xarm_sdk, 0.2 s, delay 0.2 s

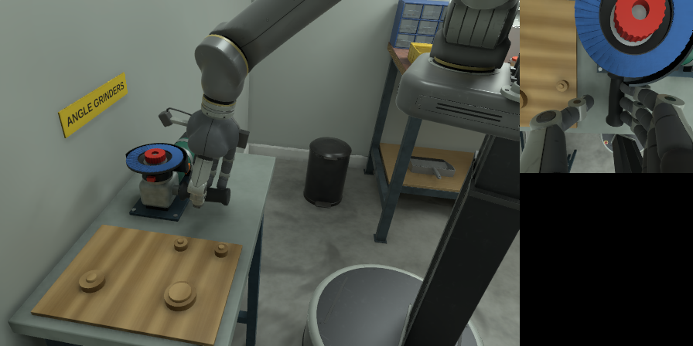R 445 459 81, 18 5 -98, 36 -93 1, 45, tips 0 -34 176, 30 32 178, 0 34 178, -30 38 179. Camera 52 947 512, 40 -74 -53, -87 -50 4
arm.set_servo_cartesian([444.5, 458.9, 80.6, 179.1, -10.8, 21.1])
arm.set_gripper_position(251)
arm.move_thumb(0.0, -34.1, 175.7)
arm.move_index(30.3, 31.7, 177.9)
arm.move_middle(0.0, 34.3, 178.2)
arm.move_ring(-30.3, 38.2, 178.8)

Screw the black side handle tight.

arm.set_servo_cartesian([443.1, 463.2, 43.2, 179.9, -10.8, 21.0])
arm.set_gripper_position(181)
arm.move_thumb(0.0, -34.2, 175.6)
arm.move_index(30.3, 31.6, 177.9)
arm.move_middle(0.0, 30.4, 177.9)
arm.move_ring(-30.3, 28.8, 177.7)
